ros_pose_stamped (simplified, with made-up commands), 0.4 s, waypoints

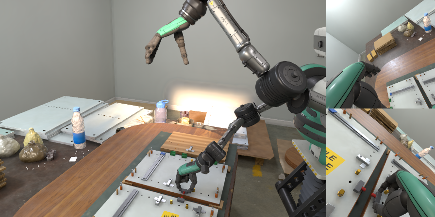R 519 78 228, 1 1 -100, 98 -19 1, 12, tips 15 28 124, 16 66 125, 6 45 63, -10 42 56, -22 42 51. L 598 142 768, 0 0 -100, -100 0 0, 96, tips 15 12 123, 21 -106 124, 4 -106 125, -13 -107 122, -28 -104 102. Base. Camera 484 937 884, 15 -93 -33, -99 -16 2
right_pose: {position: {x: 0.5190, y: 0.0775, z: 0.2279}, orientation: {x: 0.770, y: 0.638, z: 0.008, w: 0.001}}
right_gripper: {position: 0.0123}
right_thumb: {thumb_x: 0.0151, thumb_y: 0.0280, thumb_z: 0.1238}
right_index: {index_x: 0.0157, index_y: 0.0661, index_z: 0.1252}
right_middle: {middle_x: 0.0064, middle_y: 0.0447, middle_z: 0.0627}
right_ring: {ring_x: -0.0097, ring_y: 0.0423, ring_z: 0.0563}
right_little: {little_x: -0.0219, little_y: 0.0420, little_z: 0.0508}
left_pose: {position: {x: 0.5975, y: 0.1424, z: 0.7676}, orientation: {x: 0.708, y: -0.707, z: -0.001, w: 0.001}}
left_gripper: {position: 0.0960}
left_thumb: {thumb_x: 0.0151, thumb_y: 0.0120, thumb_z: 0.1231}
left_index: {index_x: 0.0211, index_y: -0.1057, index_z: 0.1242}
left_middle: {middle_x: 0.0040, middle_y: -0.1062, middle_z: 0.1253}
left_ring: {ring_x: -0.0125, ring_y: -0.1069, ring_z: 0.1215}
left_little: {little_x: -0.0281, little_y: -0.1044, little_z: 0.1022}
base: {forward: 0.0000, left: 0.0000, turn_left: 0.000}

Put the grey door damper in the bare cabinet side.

right_pose: {position: {x: 0.5193, y: 0.0775, z: 0.2276}, orientation: {x: 0.770, y: 0.637, z: 0.008, w: 0.001}}
right_gripper: {position: 0.0157}
right_thumb: {thumb_x: 0.0147, thumb_y: 0.0254, thumb_z: 0.1240}
right_index: {index_x: 0.0153, index_y: 0.0690, index_z: 0.1254}
right_ring: {ring_x: -0.0098, ring_y: 0.0425, ring_z: 0.0562}
right_little: {little_x: -0.0212, little_y: 0.0412, little_z: 0.0513}
left_pose: {position: {x: 0.5973, y: 0.1425, z: 0.7677}, orientation: {x: 0.708, y: -0.707, z: -0.001, w: 0.001}}
base: {forward: 0.0000, left: -0.0001, turn_left: 0.000}
